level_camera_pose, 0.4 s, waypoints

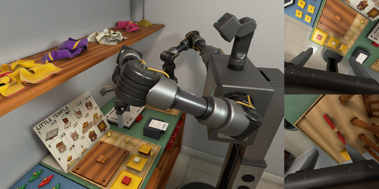R 227 740 1327, 16 98 13, -65 1 76, 82. L -80 530 698, 0 100 0, 19 0 98, 110. Base. Camera 884, 0 51 86, 100 0 0
R557685582516598513435501576082 L480632424500600500519500598110 B500500500

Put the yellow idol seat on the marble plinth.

R572704616516593534409500542082 L480632425
